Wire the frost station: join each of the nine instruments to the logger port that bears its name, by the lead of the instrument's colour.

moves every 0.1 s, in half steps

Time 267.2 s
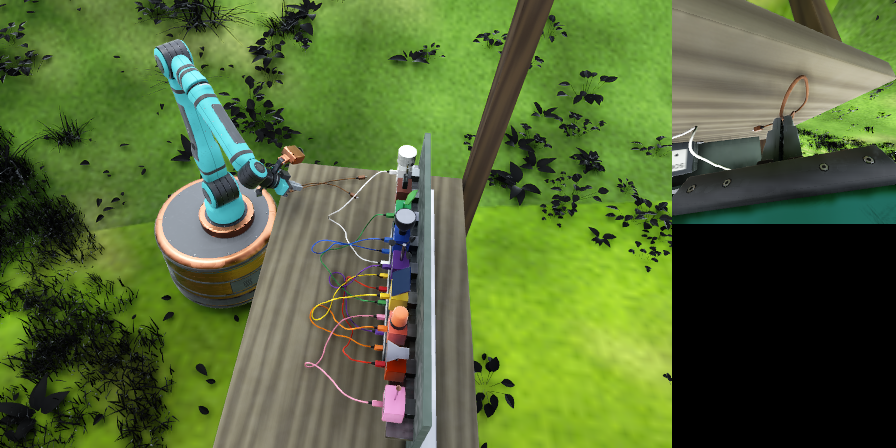C551 R468835571568564535454500589002

R479550497
R487534499500500500500
R493516500
hold
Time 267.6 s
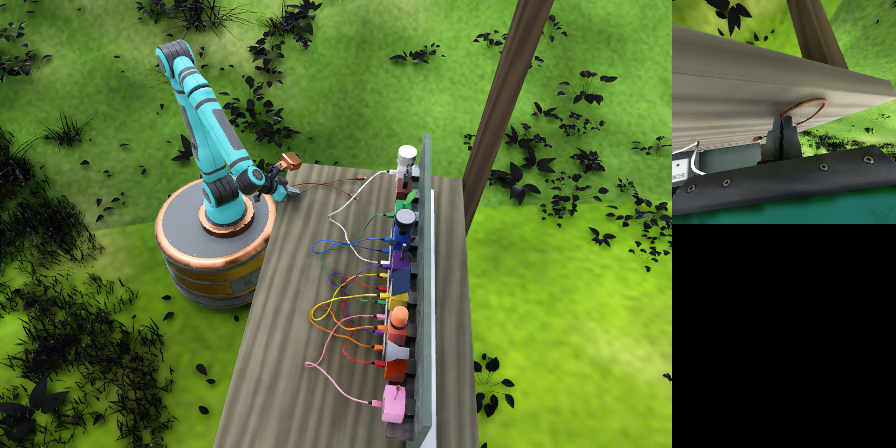C551 R466841571568564536454500589002

R497500499
hold
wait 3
R498488501500500500526
R498478501
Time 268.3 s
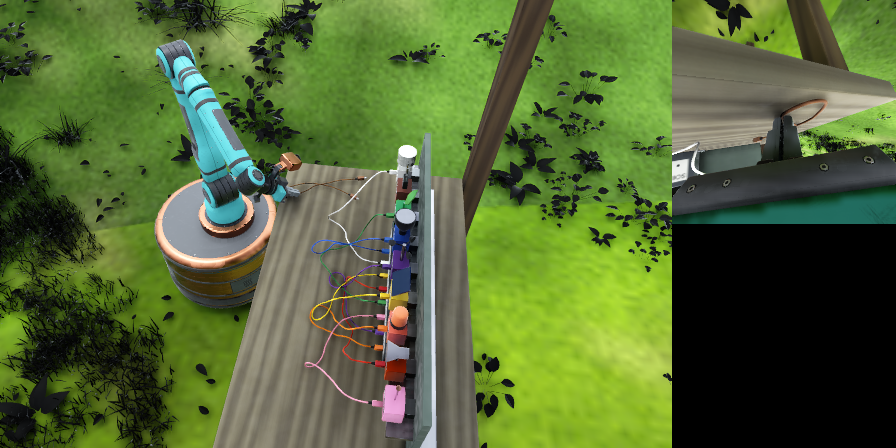C551 R466841570568564536454500589011

R504462502500502500500
R512450504
R532442513500506500500
R554444522500508500500
